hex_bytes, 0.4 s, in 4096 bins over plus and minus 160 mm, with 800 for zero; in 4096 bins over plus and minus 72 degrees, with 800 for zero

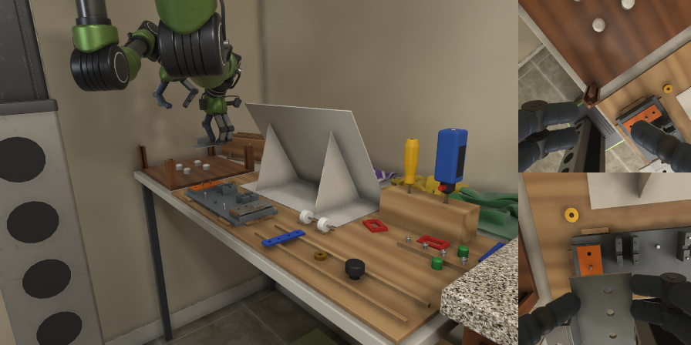R -134 197 1025, -1 100 0, 58 1 -82, 38, tips 0 -27 129, 12 27 131, -12 27 131. L -275 102 1165, 0 100 0, 99 0 -12, 40, tips 0 29 129, 12 -28 131, -12 -28 131. Base. Camera 366, -1 28 96, 100 5 0

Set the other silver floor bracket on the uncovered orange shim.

7F776A862800800800D1E800800800800800800800800800800800800800800800AFC800800800800800800800800800800800800
